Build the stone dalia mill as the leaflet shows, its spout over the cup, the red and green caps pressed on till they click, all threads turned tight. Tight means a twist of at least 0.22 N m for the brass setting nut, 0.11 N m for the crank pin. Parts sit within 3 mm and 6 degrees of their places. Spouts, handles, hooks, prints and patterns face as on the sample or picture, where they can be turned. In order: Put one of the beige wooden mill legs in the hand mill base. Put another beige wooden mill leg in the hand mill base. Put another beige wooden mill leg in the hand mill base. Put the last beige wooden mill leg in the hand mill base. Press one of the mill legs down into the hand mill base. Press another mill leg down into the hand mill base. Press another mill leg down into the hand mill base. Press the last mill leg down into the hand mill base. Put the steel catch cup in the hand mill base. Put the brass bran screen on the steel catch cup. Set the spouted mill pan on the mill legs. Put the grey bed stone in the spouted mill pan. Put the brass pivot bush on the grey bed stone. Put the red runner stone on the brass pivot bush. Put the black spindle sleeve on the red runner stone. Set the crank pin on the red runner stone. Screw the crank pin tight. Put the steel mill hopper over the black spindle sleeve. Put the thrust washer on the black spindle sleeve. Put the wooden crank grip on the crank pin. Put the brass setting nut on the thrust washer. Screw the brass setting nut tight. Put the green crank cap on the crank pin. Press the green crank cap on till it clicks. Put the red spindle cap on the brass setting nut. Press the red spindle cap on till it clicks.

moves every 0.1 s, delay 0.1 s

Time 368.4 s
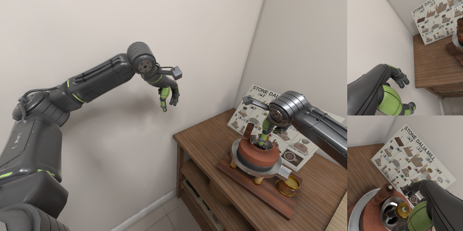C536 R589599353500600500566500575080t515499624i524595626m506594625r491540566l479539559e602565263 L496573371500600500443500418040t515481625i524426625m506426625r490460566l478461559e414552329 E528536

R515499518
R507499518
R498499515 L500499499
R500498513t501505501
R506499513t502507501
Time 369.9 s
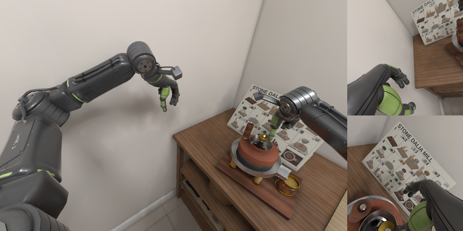C535 R600600359499600500567500574075t511504625i524595626m506594625r491540566l479539559e600563265 L496572371500600500443500418040t515481625i524426625m506426625r490460566l478461559e413552329 E528536

R484499498
R485499504t505496500
R488499509t506499501
R493499513t507501501
R500499514t505504501
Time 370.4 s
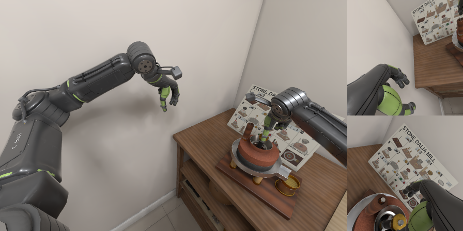C535 R593600359499600500567501575085t512494623i524595626m506594625r491540566l479539559e598564267 L496572371500600500443500418040t515481625i524426625m506426625r490460566l478461559e414552329 E528536

R506499512t503505501
R511499509t501506501
R515499504t499505501
R517499498t497505500
R517499492t494505500
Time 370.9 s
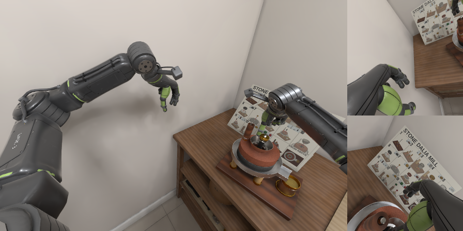C536 R597600366499600500567501574081t522498625i524595626m506594625r491540566l479539559e593562271 L496572371500600500443500418040t515481625i524426625m506426625r490460566l478461559e414552329 E528536

R515500487t491503500
R510500483t489499499
R502500480t489494499
R495500481t492491499
R488500486t496489499
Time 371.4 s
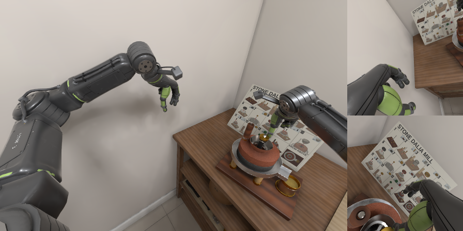C536 R601600360499600500567501574071t514508625i524595626m506594625r491540566l479539559e599563266 L496572370500600500443500418040t515481625i524426625m506426625r490460566l478461559e413552329 E528536

R485499492t501493499e501500499
R484500498t504497500e496498504
R486499504t505499500
R489499509t506501501
R494498512t506503501
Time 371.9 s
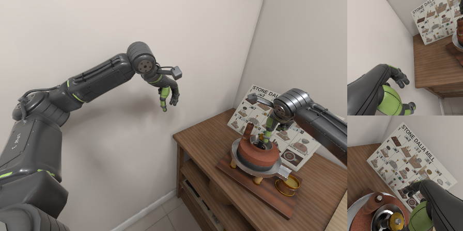C535 R594600358499600500567501575084t511495623i524595626m506594625r491540566l479539559e600564266 L496572371500600500443500418040t515481625i524426625m506426625r490460566l478461559e414552329 E528536

R500499514t506505501
R506499513t504507501
R512499510t501508501
R515499505
R517499498t497505501
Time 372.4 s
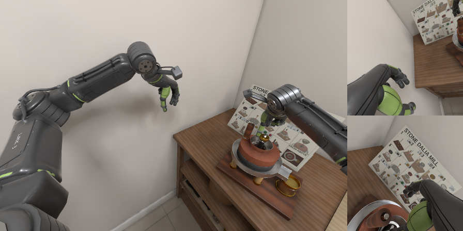C536 R596600365499600500567501574080t520500624i524595626m506594625r491540566l479539559e593562271 L496572371500600500443500418040t515481625i524426625m506426625r490460566l478461559e414552329 E528536

R516499492t495502500
R513499486t492500500
R508500483t491497500
R502500481t491493499
R495500482t494490499
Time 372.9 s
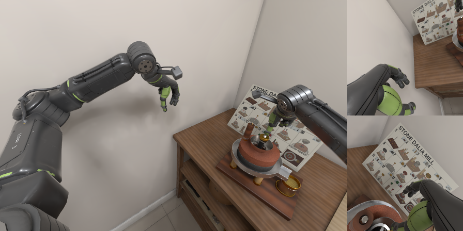C536 R601600361499600500567500574071t515509625i524595626m506594625r491540566l479539559e599563266 L496572370500600500443500418040t515481625i524426625m506426625r490460566l478461559e413552329 E528536

R488499486t497488498
R484500491t500489499
R484500498t503493499
R485500504t504497500e491495509
R489499509t504502500e488495510
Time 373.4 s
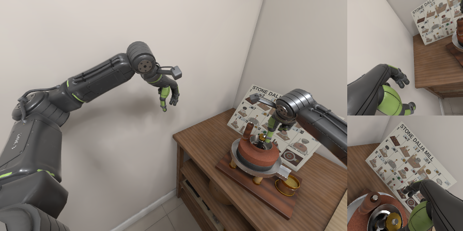C535 R595600358499600500567501574085t510494623i524595626m506594625r491540566l479539559e599564266 L496572371500600500443500418040t515481625i524426625m506426625r490460566l478461559e414552329 E528536

R494499511t504505501e486497512
R500499512t504506501e486497511
R506499512t504507501
R512498510t502508501
R516499506t499509501
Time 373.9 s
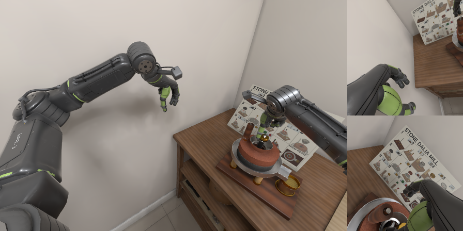C535 R594600364499600500567501575083t518496624i524595626m506594625r491540566l479539559e594562271 L496572371500600500443500418040t515481625i524426625m506426625r490460566l478461559e414552329 E528536

R517499499
R517499494t495504501
R512499493t492502500
Rt491499500
Rt494496499
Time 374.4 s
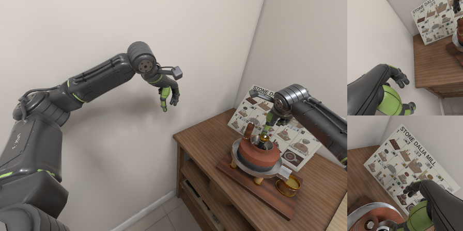C536 R600600365499600500567501574074t518505625i524595626m506594625r491540566l479539559e594562270 L496572370500600500443500418040t515481625i524426625m506426625r490460566l478461559e414552329 E528536

Rt496495499
R500500496t497494499
R503499490t498492499
R506500486t499491499
R504500489t499489499
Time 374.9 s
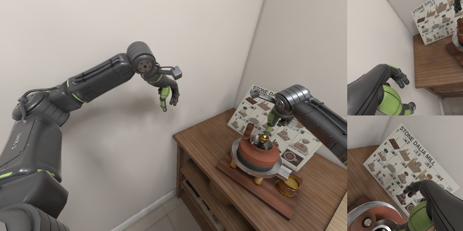C536 R601600363499600500567501574073t513506625i524595626m506594625r491540566l479539559e597563267 L496573370500600500443500418040t515481625i524426625m506426625r490460566l478461559e414552329 E528536

Rt500488499
Rt501489498
Rt503490498
Rt504491498
Rt505491499
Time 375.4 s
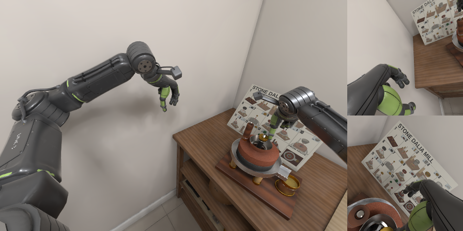C536 R602601361499600500567501574079t510500624i524595626m506594625r491540566l479539559e598563267 L496572371500600500443500418040t515481625i524426625m506426625r490460566l478461559e413552329 E528536

Rt507492499
R497498498500500500500
Rt508493499
R496497498t508493499
R494496499t509493499
R491496496501500500500
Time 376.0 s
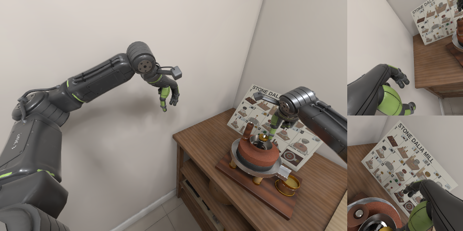C536 R602601361499600499567501575080t512499624i524595626m506594625r491540566l479539559e598563267 L496572371500600500443500418040t515481625i524426625m506426625r490460566l478461559e413552329 E528536

R489496490t510493499
R487497487
R484497489t511491499
R482497494
R482498500t509498500
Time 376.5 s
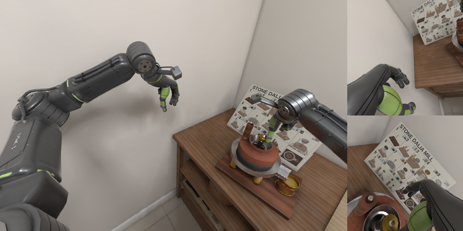C535 R596600357500600501566500575088t519492623i524595626m506594625r491540566l479539559e601565265 L496572371500600500443500418040t515481625i524426625m506426625r490460566l478461559e413552330 E528536

R485500506t502503500
R490500510t495507501
R495499512t493507501
R501498512t494505501
R506498511
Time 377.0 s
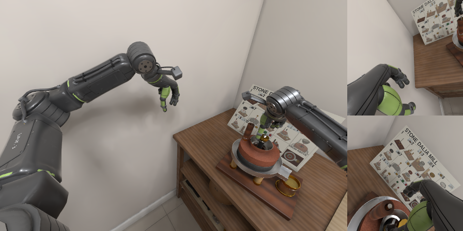C536 R592600362499600500566500575082t517498624i524595626m506594625r491540566l479539559e596564268 L496573371500600500443500418040t515481625i524426625m506426625r490460566l478461559e414552329 E528536

R511498508
R514499503t498502500
R517499498t497502500
R517499492t495503500e509498493
R516500485t491503500
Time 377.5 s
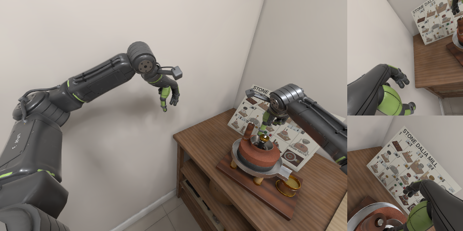C536 R597600365499600501567500575081t523499624i524595626m506594625r491540566l479539559e594563271 L496572371500600500443500418040t515481625i524426625m506426625r490460566l478461559e414552329 E528536

R511500481
R506501478t486495500
R497502479t483488499
R487502484t488482498
R481500492t495484497
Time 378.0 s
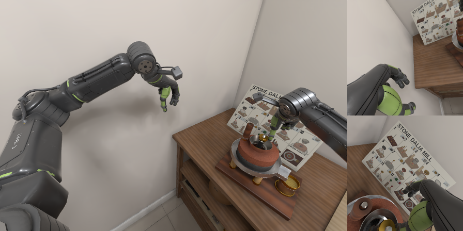C536 R599600358499600500567500574074t509506625i524595626m506594625r491540566l479539559e600564265 L496572370500600500443500418040t515481625i524426625m506426625r490460566l478461559e413552329 E528536

R482499499t502493499
R485500505t507501501
R491500510t508504501
R496500512
R501499512
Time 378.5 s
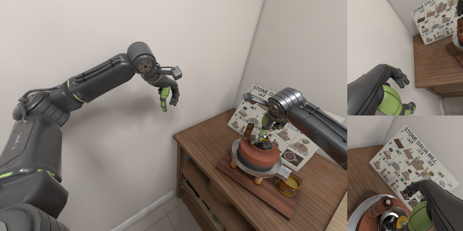C536 R592600360499600500567500575083t513496624i524595626m506594625r491540566l479539559e598564267 L496573371500600500443500418040t515481625i524426625m506426625r490460566l478461559e414552329 E528536

R507498511t501504501
R511498509
R515499504
R517499498t497504500
R516499491t495502500
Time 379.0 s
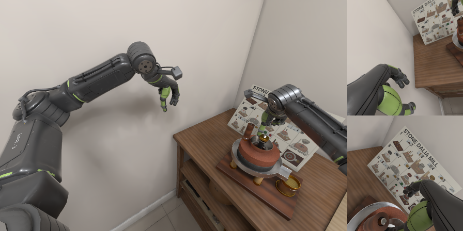C536 R596600366499600500567500575080t520500625i524595626m506594625r491540566l479539559e593563271 L496573371500600500443500418040t515481625i524426625m506426625r490460566l478461559e414552329 E528536

R514499485
R510500481t489498499
R503501479t487492499e515502488
R494501481t489487498
R486500486t495484498
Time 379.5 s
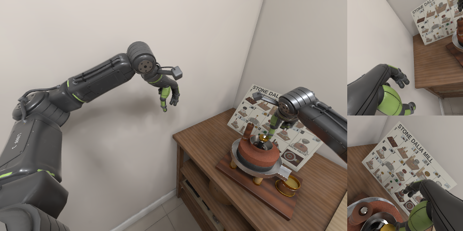C536 R600600358500600500567500574073t509507625i524595626m506594625r491540566l479539559e600563265 L496572370500600500443500418040t515481625i524426625m506426625r490460566l478461559e413552329 E528536

R482500492t500487498
R483500499t503492499
R486500505t505499500
R491500509t505504501
R495499511t504505501
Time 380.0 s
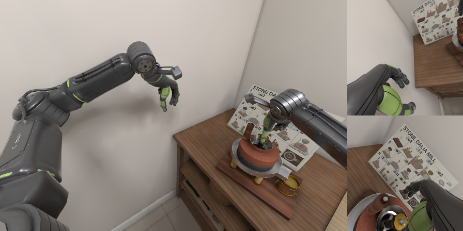C536 R592601360500600500567500575084t512495623i524595626m506594625r491540566l479539559e598564267 L496572371500600500443500418040t515481625i524426625m506426625r490460566l478461559e414552329 E528536

R501498512
R504498510t502504501
R503498505t500504501
hold
Rt499504501
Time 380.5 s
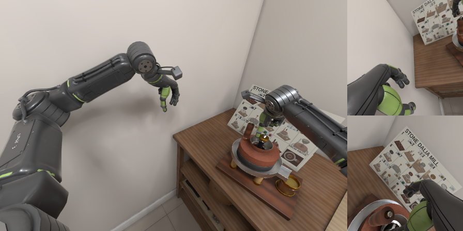C536 R593600364499600500567500575081t516498624i524595626m506594625r491540566l479539559e594563270 L496572371500600500443500418040t515481625i524426625m506426625r490460566l478461559e414552329 E528536

hold
Rt498502500
hold
R503500497t497500499
R505500497
R510500500t496499499
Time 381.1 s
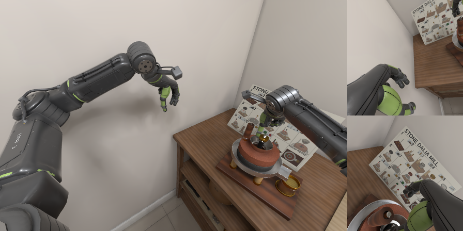C536 R593600364499600500567500575079t518501624i524595626m506594625r491540566l479539559e594563270 L496572371500600500443500418040t515481625i524426625m506426625r490460566l478461559e414552329 E528536

R514500502t494500500
R517499499t493500500
R519499494t491501500
R518499488t488500500
R512500483t485497499
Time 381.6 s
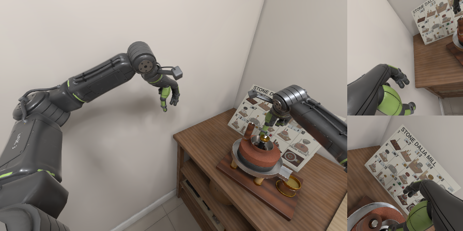C536 R600600364500600500567500574075t522505625i524595626m506594625r491540566l479539559e595563269 L496573370500600500443500418040t515481625i524426625m506426625r490460566l478461559e414552329 E528536

R504500480t488493498
R496499482t494491498
R490499487t503497500
R486500491t506499501e503500497
R486499497t507501501
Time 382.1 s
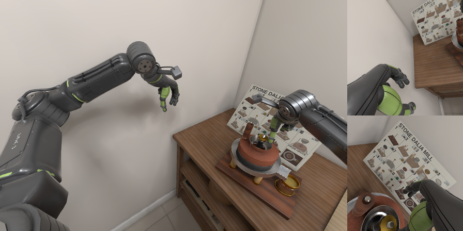C535 R598601357500600500567500575081t510498624i524595626m506594625r491540566l479539559e601565264 L496572371500600500443500418040t515481625i524426625m506426625r490460566l478461559e414552329 E528536

R486498502
R487499507t505502500
R492499512
R497499515t506505501
R503499515t506507501
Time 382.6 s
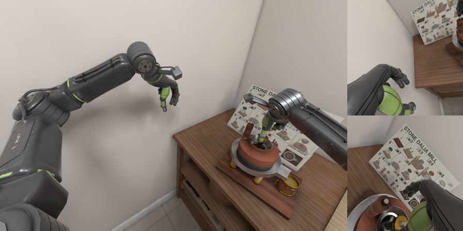C535 R593601361499600500566500575085t514494623i524595626m506594625r491540566l479539559e598564268 L496572371500600500443500418040t515481625i524426625m506426625r490460566l478461559e414552330 E528536

R510499512501501500500t503508501
R515499507t500509501
R512498502t497506501
Rt495504501
Rt493501500
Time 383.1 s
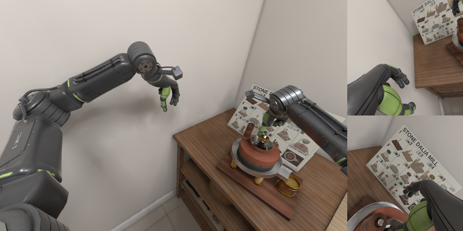C536 R597601365499600501567500574076t522503625i524595626m506594625r491540566l479539559e594563270 L496572370500600500443500418040t515481625i524426625m506426625r490460566l478461559e414552329 E528536

Rt492500500
R502499498t491498499
Rt492495499
R501499503t492494499
R500498507t492493499
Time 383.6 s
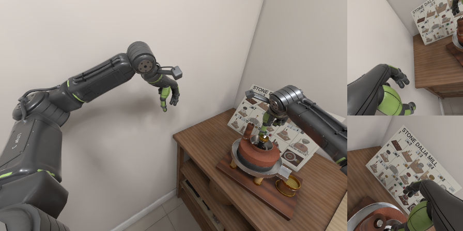C536 R597601366499600501567500574074t517505625i524595626m506594625r491540566l479539559e593563270 L496572370500600500443500418040t515481625i524426625m506426625r490460566l478461559e414552329 E528536

R493498502t494494499
R486499495t500497500
R485500488t503497500
R487499483
R493498480t503500500
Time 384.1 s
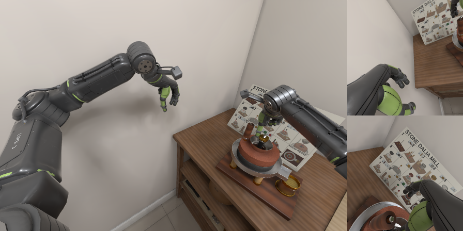C536 R592601365500600501567500574081t512499625i524595626m506594625r491540566l479539559e592563271 L496572370500600500443500418040t515481625i524426625m506426625r490460566l478461559e414552329 E528536

R498499479e515501489
R504500480
R508499482
R506499488
hold
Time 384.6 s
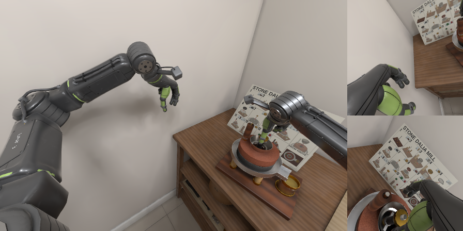C536 R592601356500600501567500574080t515499625i524595626m506594625r491540566l479539559e600565265 L496572371500600500443500418040t515481625i524426625m506426625r490460566l478461559e414552329 E528536

R500499498
hold
Rt500504500i500497500m500495500
R500499497t500511500i500489500m500488500
R498498495m500488500
